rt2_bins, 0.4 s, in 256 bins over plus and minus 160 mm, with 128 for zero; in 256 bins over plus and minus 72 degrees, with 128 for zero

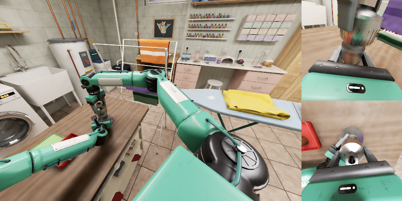R 728 -193 133, -1 1 -100, 47 -89 -1, 73. L 733 -193 43, 87 -44 -21, -46 -89 0, 61. Base. Camera 119 -64 574, 57 -58 -58, -71 -71 0

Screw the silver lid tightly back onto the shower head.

0 128 128 112 128 128 128 116 128 128 128 128 128 128 143 128 128 128
